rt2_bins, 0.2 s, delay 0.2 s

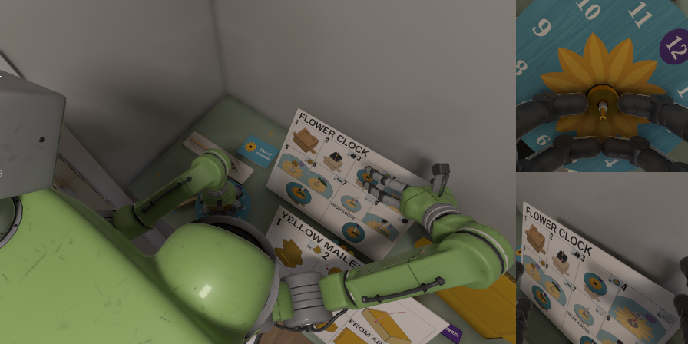R 460 -419 360, 74 35 -57, 43 -90 0, 126, tips 18 -74 147, 18 74 147, -18 74 147, -18 -74 147. L 339 -6 62, -1 0 -100, 55 -84 0, 21, tips 19 19 131, 18 -19 131, -18 -7 128, -18 7 128. Base. Camera 39 -274 991, 43 21 -88, 40 -92 -2

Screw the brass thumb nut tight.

0 128 128 128 128 128 128 0 128 128 128 128 128 128 128 128 128 128 128 128 128 128 128 128 128 128 181 128 128 127 128 126 127 128 122 129 128 134 129 128 128 128
